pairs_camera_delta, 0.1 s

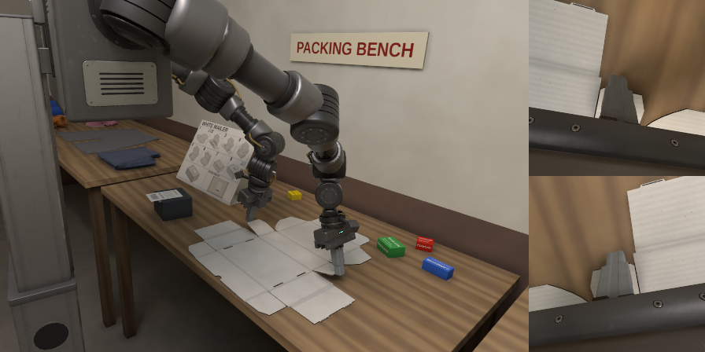R 201 252 999, 15 99 8, -78 17 -60, 0. L -51 145 1292, -22 83 52, 78 -17 61, 0. Base. Camera 583, 4 -95 -32

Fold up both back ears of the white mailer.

R: position x=+3 y=+13 z=+0 rotation rx=+4.8 ry=-1.0 rz=+3.5 grip=+1 | L: position x=-4 y=+10 z=+9 rotation rx=-4.8 ry=+1.0 rz=-3.5 grip=+1 | base forward=+0 left=+0 turn_left=+0.0
